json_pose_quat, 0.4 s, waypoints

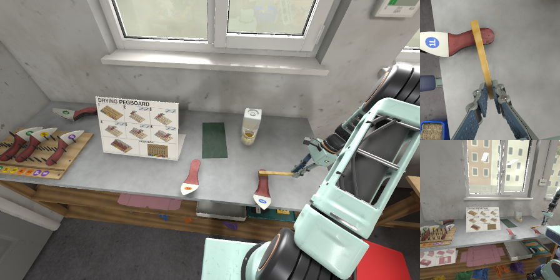R 451 -217 59, -10 34 -93, 100 2 -9, 13. Base. Head 6 49. Camera -2 144 763, 66 7 -75, 10 -99 0
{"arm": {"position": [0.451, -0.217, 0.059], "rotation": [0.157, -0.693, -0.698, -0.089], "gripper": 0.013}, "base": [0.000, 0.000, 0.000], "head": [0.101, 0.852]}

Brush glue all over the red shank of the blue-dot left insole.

{"arm": {"position": [0.407, -0.211, 0.060], "rotation": [0.090, -0.677, -0.712, -0.161], "gripper": 0.009}, "head": [0.098, 0.850]}
